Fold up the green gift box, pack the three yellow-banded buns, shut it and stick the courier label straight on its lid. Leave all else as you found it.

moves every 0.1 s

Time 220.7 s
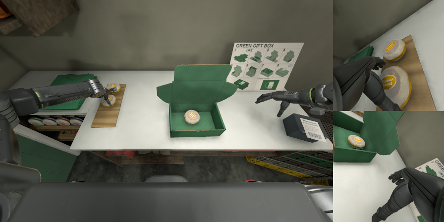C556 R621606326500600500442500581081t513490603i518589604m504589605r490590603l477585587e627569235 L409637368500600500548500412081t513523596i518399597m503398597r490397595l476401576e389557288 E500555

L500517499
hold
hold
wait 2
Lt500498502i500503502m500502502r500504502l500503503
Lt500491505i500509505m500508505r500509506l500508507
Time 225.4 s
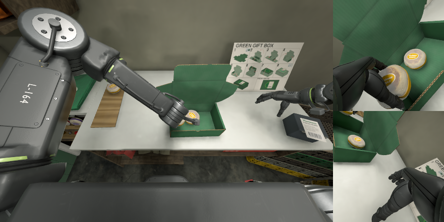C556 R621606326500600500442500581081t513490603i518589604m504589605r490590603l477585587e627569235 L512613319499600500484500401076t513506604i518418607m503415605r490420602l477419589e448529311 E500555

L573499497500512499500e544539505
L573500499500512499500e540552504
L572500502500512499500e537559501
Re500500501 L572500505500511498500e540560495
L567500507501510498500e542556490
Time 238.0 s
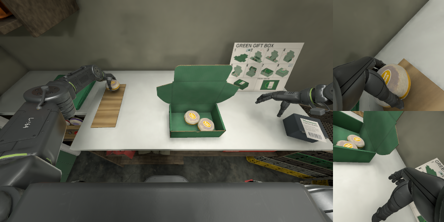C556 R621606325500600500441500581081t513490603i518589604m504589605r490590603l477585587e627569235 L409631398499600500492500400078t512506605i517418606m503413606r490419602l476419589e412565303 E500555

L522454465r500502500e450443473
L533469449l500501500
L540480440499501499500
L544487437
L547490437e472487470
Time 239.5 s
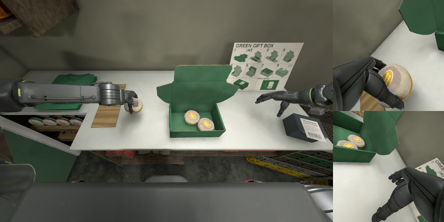C555 R621607326500600500441500581081t513490603i518589604m504589605r490590603l477585587e627568235 L459614339500600501488501401078t512506604i517418606m503413606r490421602l476420590e391545289 E500555

L562497457499502500500e543494540
L564497461499503499500e557485543
L567498468e572475544
L570499475500503500500e584466541
L572500483500503500500e595462532
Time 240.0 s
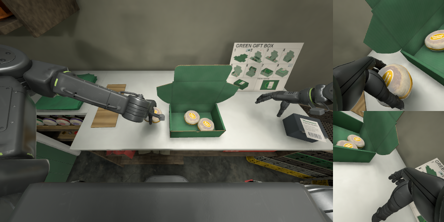C555 R621607326500600500441500581081t513490603i518589604m504589605r490590603l477585587e627568235 L487613322500600500485500401078t512506604i517418606m503413606r490421602l476420590e414538305 E500555

L573500488500503500500e594468522
L573501492500504500500e586483514
L573501495500504500500e576497509
L561501497500504499500e559505505
L540500498
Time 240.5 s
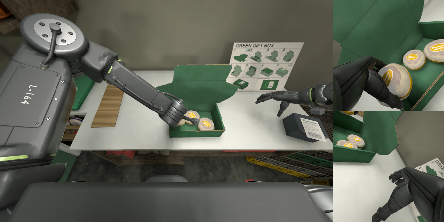C555 R621607326500600500442500581081t513490603i518589604m504589605r490590603l477585587e627568235 L515613319499600499480499402078t512506604i517418606m503413606r490421602l476420590e446531311 E500555

hold
hold
L501499499
hold
hold
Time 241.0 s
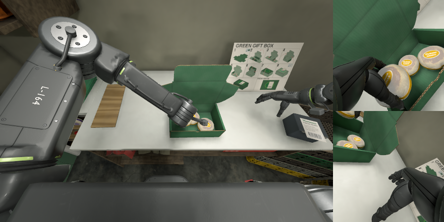C555 R621607326500600500441500581081t513490603i518589604m504589605r490590603l477585587e627568235 L520614319500600500479500402078t512506604i517418606m503413606r490421602l476420590e451532311 E500555

L499516506
L498534511
L497549510e507536506
L497554506e510538505
L498550502
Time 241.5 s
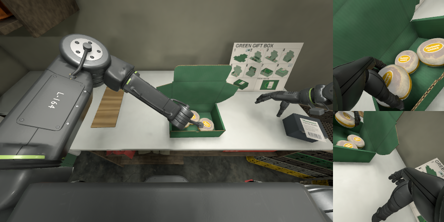C556 R621607326500600500441500581081t513490603i518589604m504589605r490590603l477585587e627568235 L520626322500600499479499402078t512506604i517418606m503413606r490421602l476420590e452542313 E500555

L499542499e506537502
L499534498e499536501
L498527497e498532500
L498517498
L498509498
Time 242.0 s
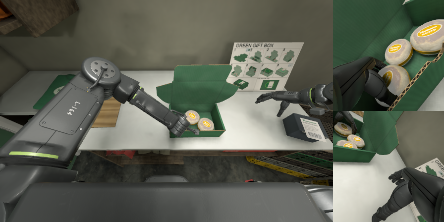C556 R621607326500600500442500581081t513490603i518589604m504589605r490590603l477585587e627568235 L520639322500600499479499402078t512506604i517418606m503413606r490421602l476420590e453554313 E500555

hold
hold
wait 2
Lt500501500i500500499r500499500l500498500
Lt500504499i500495499m500497499r500493500l500494498
Lt500507497i500491497m500494498r500489499l500491495
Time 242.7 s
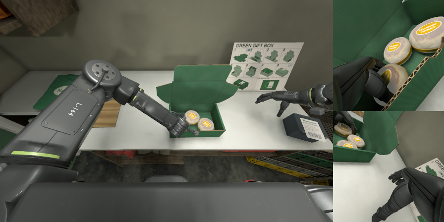C556 R621607326500600500441500581081t513490603i518589604m504589605r490590603l477585587e627568235 L520641322500600500479500402080t512507604i517417605m503413606r490420602l476419589e453555313 E500555

Lt500507497i500491497m500494498r500489498l500492495
Lr500492498l500494496
Ll500495497
Ll499495496
Ll499497498
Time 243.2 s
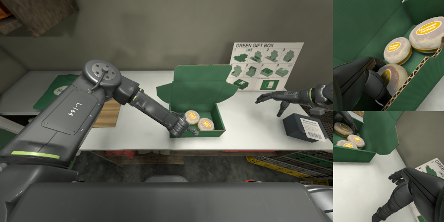C556 R621607326500600500441500581081t513490603i518589604m504589605r490590603l477585587e627568235 L520641322500600500479500402081t512515601i517407602m503406603r490406600l477410584e453555313 E500555

L499492499l499497498
L499479499
L499462500
L499446500l500500499e492462499
L492440499e483457498
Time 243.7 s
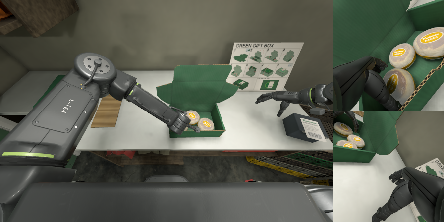C556 R621606326500600500441500581081t513490603i518589604m504589605r490590603l477585587e627568235 L520631322500600500479500402081t512515601i517407602m503406603r490406600l476408583e451549314 E500555

L480442499500502500500l500501500e473454495
L463452499500504501500
L446466499500506500500
L434478500500508500500
L428486501500509500500e423483476
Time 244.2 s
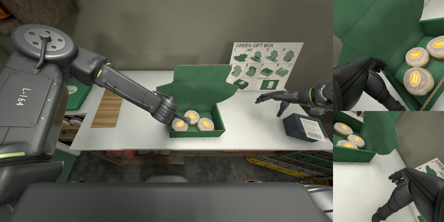C555 R620607326500600500441500581081t513490603i518589604m504589605r490590603l477585587e627568235 L506614323501600500474501403081t512515601i517407602m503406603r490406600l476409583e433534311 E500555

L426491502499510501500e420486468
L426492504499510501500e418495460
L427493507499511500500e415510451
L428493511500511500500e416522443
L428495515500512500500e423529437
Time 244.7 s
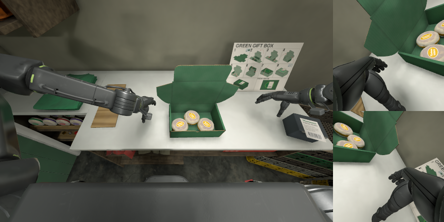C555 R621607326500600500441500581081t513490603i518589604m504589605r490590603l477585587e627568235 L478611326500600500460500408081t512515601i517407602m503406603r490406600l476409583e399534295 E500555

L428496519500513500500e436528436
L429496523500514500500e450524440
L430497526501515500500e465517449
L442498524501512500500e477512463
L462498516502508500500
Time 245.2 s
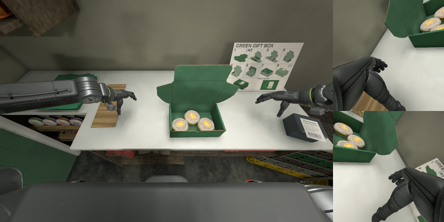C555 R621606326500600500441500581081t513490603i518589604m504589605r490590603l477585587e627568235 L451609335501600499444500417081t512515601i517407602m503406603r490406600l476409583e380543274 E500555

hold
hold
L498499500
hold
hold
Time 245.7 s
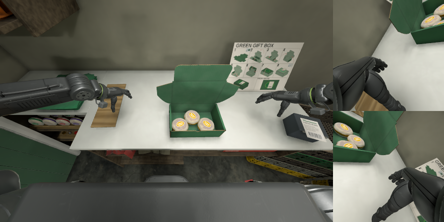C555 R621606326500600500441500581081t513490603i518589604m504589605r490590603l477585587e627568235 L446609337500600500441501419081t512515601i517407602m503406603r490406600l476409583e378544271 E500555

L479501498500503500500
L459502496499506500500
L443503495500507500500
L436503494500508500500
L434504495500509500500
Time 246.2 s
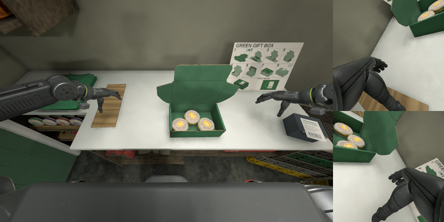C555 R621606326500600500441500581081t513490603i518589604m504589605r490590603l477585587e627568235 L429610337500600500435500424081t512515601i517407602m503406603r490406600l476409583e374547261 E500555

L434504495500509500500
L435504495500509500500
L438503495500509500500
L454502496
hold
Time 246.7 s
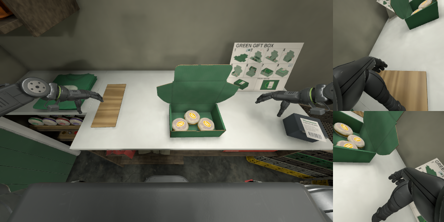C555 R621606326500600500441500581081t513490603i518589604m504589605r490590603l477585587e627568235 L407611336501600500427501431081t512515601i517407602m503406603r490406600l476409583e372551251 E500555

L489500498
hold
hold
hold
Lt501499500i500499500l501501501
Lt515492502i501495498m500498499r500499500
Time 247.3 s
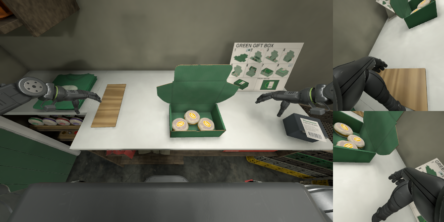C555 R621606326500600500441500581081t513490603i518589604m504589605r490590603l477585587e627568235 L405611335500600500427500432081t513514601i517406602m503406603r490406600l476409583e371551251 E500555

Lt541466499i502490495m500491498r499494498l500499500
Lt550440485i504481488m500478493r498487495l496495496
Lt532423468i504480485m500476490r497482491l493491492
Lt496427462m500480489r497482488l491490490
Lt481452472i501494493m500488491r497486488
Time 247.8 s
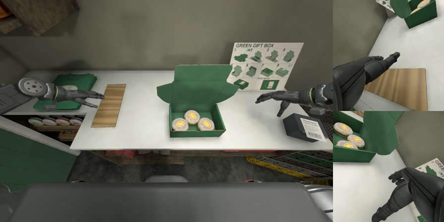C555 R621606326500600500441500581081t513490603i518589604m504589605r490590603l477585587e627568235 L405611335500600500427500432040t566435574i522384587m503380593r487387591l470401576e371551251 E500555

Lt481478488i500496496l497496495
Lt490494499m501495495r499496495
hold
Rt515507502i500506498m500503500r500501499 Li501498497m500498498
Rt540532497i502514493m500512498r499506497l499503498 Li501498497
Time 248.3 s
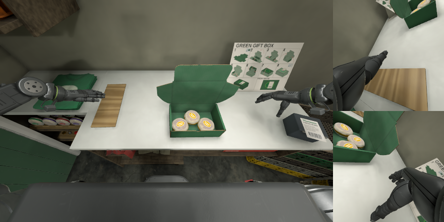C555 R621606326500600500441500581081t521493605i518592603m504591605r490590602l477585587e627568235 L405611335500600500427500432024t547413563i522381584m504371586r485379582l467397571e371551251 E500555

Rt549558483i503525483m500524493r498517492l496508495
Rt532574466i504525481m500531485r497521489l492514490 Li500497496
Rt497569461i503519483m500525484r497522485l491514488
Rt482545473i502509490r498512491l493511489
Rt485520488m500506494r498508493l497506493
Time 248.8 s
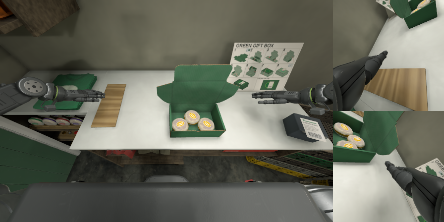C555 R621606326500600500441500581026t553584563i522617585m504627588r486617586l467601574e627568235 L405611335500600500427500432024t547413563i522381583m503371586r485379582l467397571e371551251 E500555

Rt492507496r499505495
Rt496502500 L500499499
R500495499e500497501 L500495499e500494501
R500489499t500500501e500490501 L500489499e500487501
R500480499e500482501 L500480499e500480501
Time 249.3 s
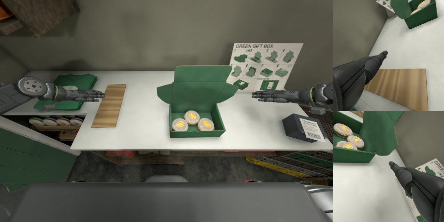C555 R621606326500600500441500581024t548587563i522617585m504628586r485622582l467603572e627569235 L405611335500600500427500432024t547413563i522381583m503371586r485379582l467397571e371551251 E500555

R500472498e500476501 L500472499e500476500
R500468498e500472501 L500468499e500473500
R499467498t499501500e500470501 L500467499e500471500
R499468499e500469501 L500468499e500469500
R500469499e500468501 L500470499e500469501
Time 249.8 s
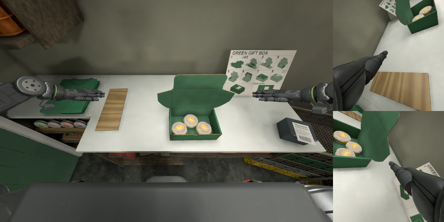C555 R621605326500600500441500581023t548587563i522617585m504628586r485622582l467603572e627569236 L405610335500600500427500432024t547413563i522381583m503371586r485379582l467397571e371551251 E500555

R500468499e500468501 L500468499e500468501
R500469499e500468500 L500469499e500468501
R500468499e500468500 L500468499e500468501
R500469499e500468500 L499469499e500468501
R500472499e500469500 L499472499e500469501
